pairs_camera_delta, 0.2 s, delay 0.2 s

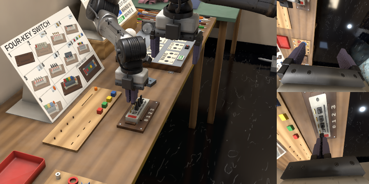R -21 17 1161, 0 85 53, 94 18 -29, 4. L 93 -96 886, 0 85 53, 94 18 -29, 94. Base. Camera 1528, 0 -85 -53

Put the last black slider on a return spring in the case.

R: position x=+4 y=+12 z=+2 rotation rx=-0.1 ry=+0.0 rz=+0.0 grip=-4 | L: position x=+0 y=+0 z=+0 | base forward=+0 left=+0 turn_left=+0.0
